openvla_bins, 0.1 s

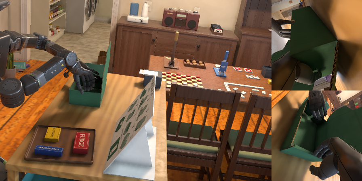R -260 -3 1734, 19 94 29, 33 -34 88, 30, tips 15 24 124, 21 68 125, 4 69 126, -12 70 121, -27 72 109. L -227 -57 1982, 88 45 17, -1 -35 94, 2, tips 13 -35 125, 21 -52 125, 3 -53 124, -13 -50 122, -28 -51 110. Base. Camera 779, 12 -92 -38

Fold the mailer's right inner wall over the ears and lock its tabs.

128 128 128 128 128 128 93 128 128 128 127 129 128 128 128 128 128 128 128 128 128 128 126 124 126 128 127 128 30 128 131 128 128 124 128 128 125 128 128 123 128 128 123 128 128 128 128
